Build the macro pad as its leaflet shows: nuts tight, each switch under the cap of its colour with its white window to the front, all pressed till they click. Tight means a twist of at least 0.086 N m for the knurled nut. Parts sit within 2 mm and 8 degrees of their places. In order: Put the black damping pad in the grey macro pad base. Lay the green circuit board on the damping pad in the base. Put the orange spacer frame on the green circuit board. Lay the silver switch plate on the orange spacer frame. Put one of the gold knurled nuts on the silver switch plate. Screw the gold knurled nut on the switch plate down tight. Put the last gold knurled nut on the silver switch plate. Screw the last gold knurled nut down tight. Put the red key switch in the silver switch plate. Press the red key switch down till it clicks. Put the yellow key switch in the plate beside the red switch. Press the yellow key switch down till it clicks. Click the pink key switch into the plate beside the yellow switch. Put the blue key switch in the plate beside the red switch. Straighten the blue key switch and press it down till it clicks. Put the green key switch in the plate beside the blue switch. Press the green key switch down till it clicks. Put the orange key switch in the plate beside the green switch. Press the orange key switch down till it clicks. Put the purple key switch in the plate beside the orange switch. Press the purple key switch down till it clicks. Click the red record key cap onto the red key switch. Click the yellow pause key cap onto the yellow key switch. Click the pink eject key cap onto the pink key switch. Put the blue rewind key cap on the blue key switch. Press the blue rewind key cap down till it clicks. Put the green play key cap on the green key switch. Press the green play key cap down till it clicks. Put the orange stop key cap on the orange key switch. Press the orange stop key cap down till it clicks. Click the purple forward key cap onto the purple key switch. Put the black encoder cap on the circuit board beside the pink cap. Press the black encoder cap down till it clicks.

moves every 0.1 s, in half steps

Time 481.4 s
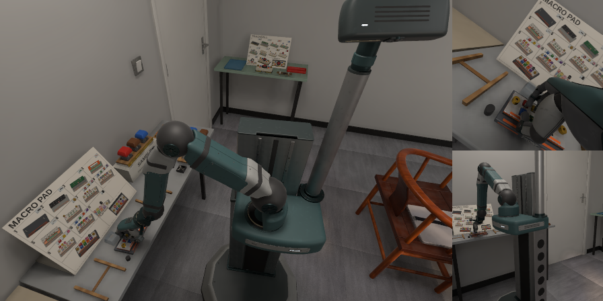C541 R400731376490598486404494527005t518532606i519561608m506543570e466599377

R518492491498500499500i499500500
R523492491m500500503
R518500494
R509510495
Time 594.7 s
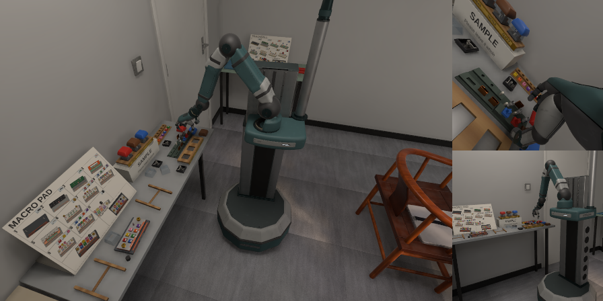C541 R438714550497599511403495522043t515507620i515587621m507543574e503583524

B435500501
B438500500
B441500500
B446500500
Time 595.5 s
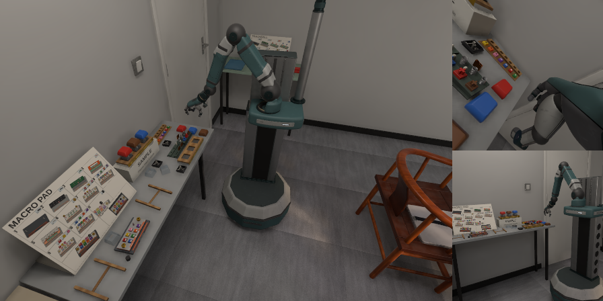C541 R446714592497599511403495522043t515507620i515587621m507543574e511583568

B471500500
B477500500
B483500500
B488500500
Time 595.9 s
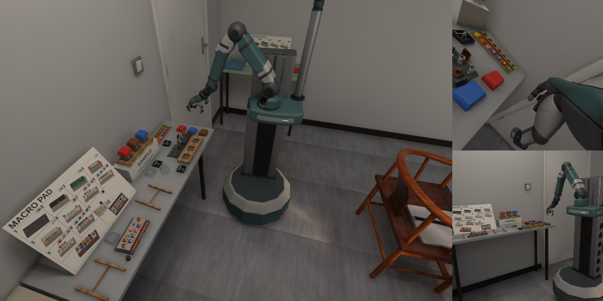C541 R447714601497599511403495522043t515507620i515587621m507543574e513583578

hold
hold
hold
hold
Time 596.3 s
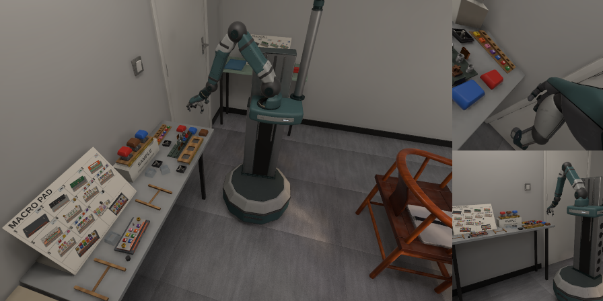C541 R447714601497599511403495522043t515507620i515587621m507543574e513583580

hold
R485502490497498500500
R466504475497496500500
R447508461494494501500
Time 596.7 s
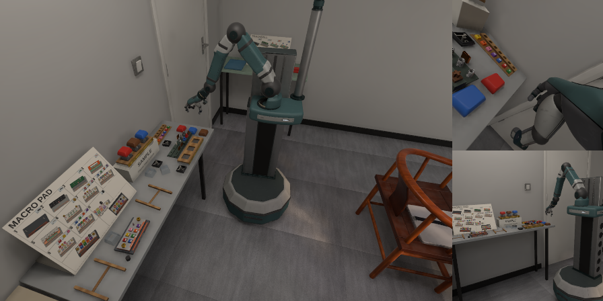C541 R443715598497599510402495520043t515507620i515587621m507543574e512584579

R433508452493494499500
R424510444492494501500
R419510440492494501500
R418510439492494501500
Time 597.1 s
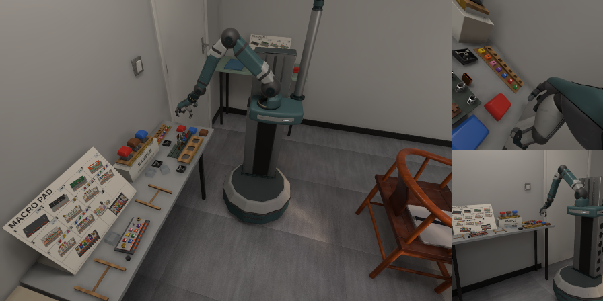C541 R427717587497600504401497516043t515507620i515587621m507543574e505590575

R419510438492496501500
R419510438490496499500
R418510436490498499500
R418510436492498501500
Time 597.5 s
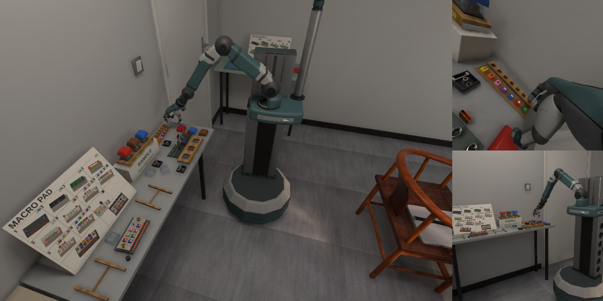C541 R410719574498600497401499515043t515507620i515587621m507543574e497597570

R419512438492498501500
R430524447493498499500
R445536457
R469542474497500500500
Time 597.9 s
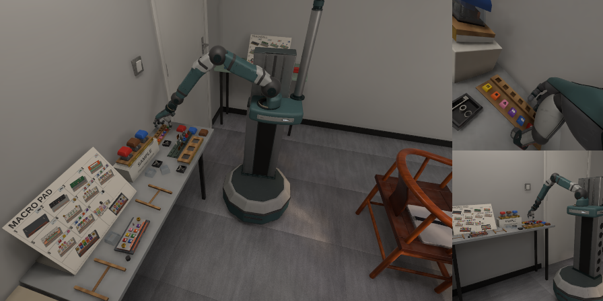C541 R397725564500600493401501513043t515507620i515587621m507543574e489608565

R486538488
R497524497
R500508500
hold
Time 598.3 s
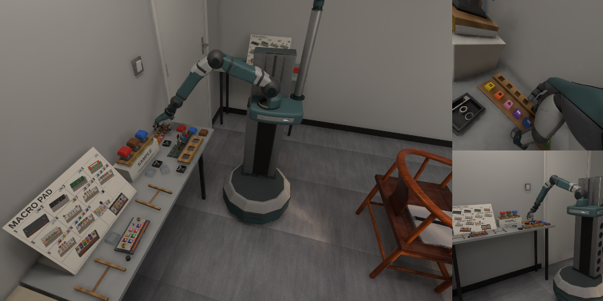C541 R396729563499600493401500513043t515507620i515587621m507543574e486613565

hold
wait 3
R500514497
R498526496500500500500
R494524498
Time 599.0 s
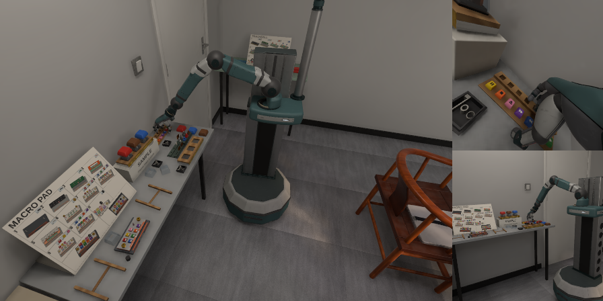C541 R396731563499600493401500513043t515507620i515587621m507543574e485615565

R492514501
R487504503
R483502504
R486498504i500502500
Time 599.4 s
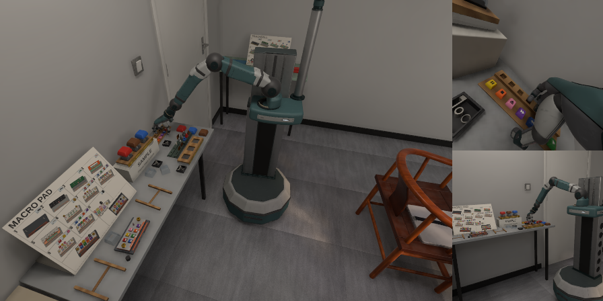C541 R394733563499600493401500513042t515507620i515585621m507543574e484617565

R490492502
R496480502
R500470500
R503478500
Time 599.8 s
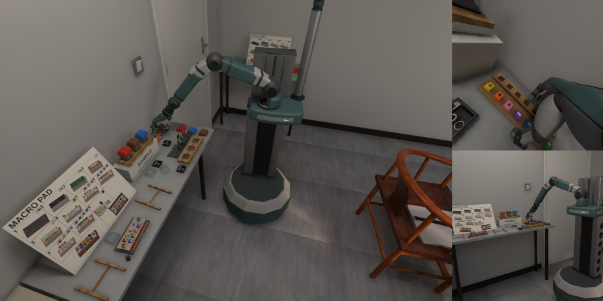C541 R392729564499600493401500513043t515507621i515588621m507543574e485615565

hold
R500500500
hold
R500498503t500502497i500495494
